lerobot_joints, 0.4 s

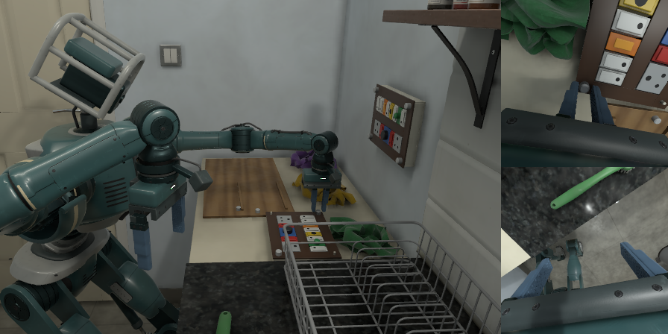R joints 129 61 -97 105 -64 111 -133, 382 -298 249, 0 0 -100, 0 -100 0, 110. L joints 85 38 -74 63 80 -100 -48, 583 309 58, -1 0 -100, -95 -32 1, 21. Torso joints 261. Base. Camera 684 -830 617, -25 90 -36, 96 28 2
{"right_j1.pos": 129.4, "right_j2.pos": 60.9, "right_j3.pos": -97.4, "right_j4.pos": 104.7, "right_j5.pos": -63.7, "right_j6.pos": 111.0, "right_j7.pos": -132.5, "right_grip.pos": 100, "left_j1.pos": 84.8, "left_j2.pos": 38.4, "left_j3.pos": -73.8, "left_j4.pos": 62.9, "left_j5.pos": 80.4, "left_j6.pos": -100.0, "left_j7.pos": -48.4, "left_grip.pos": 19, "t1.pos": 261.4, "forward.pos": 0.0, "left.pos": 0.0, "turn_left.pos": 0.0}

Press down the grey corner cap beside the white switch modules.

{"right_j1.pos": 129.4, "right_j2.pos": 60.9, "right_j3.pos": -97.4, "right_j4.pos": 104.7, "right_j5.pos": -63.7, "right_j6.pos": 111.0, "right_j7.pos": -132.5, "right_grip.pos": 100, "left_j1.pos": 85.2, "left_j2.pos": 38.3, "left_j3.pos": -73.7, "left_j4.pos": 62.7, "left_j5.pos": 80.5, "left_j6.pos": -100.5, "left_j7.pos": -48.5, "left_grip.pos": 6, "t1.pos": 261.4, "forward.pos": 0.0, "left.pos": 0.0, "turn_left.pos": 0.0}
